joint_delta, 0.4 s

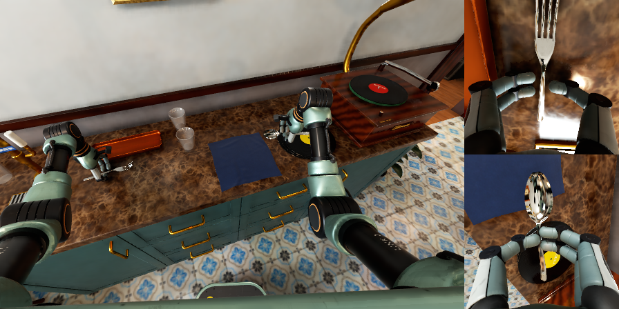R joints 36 3 83 9 -97 1, 664 -231 1022, 37 10 -92, 93 0 37, 0, tips 0 -11 130, 12 5 131, -12 5 131. L joints 41 30 45 26 -90 -1, 577 500 901, 2 -7 -100, -95 -32 0, 19, tips 0 19 127, 12 -17 129, -12 -17 129. Torso joints 804. Base. Camera 131 -2 1559, 62 -2 -78, -4 -100 0

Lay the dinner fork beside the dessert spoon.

R500500500500500500501t500504498i500496498m500498499 L500499497499504499502t500501502i500498501m500498501 B500500500
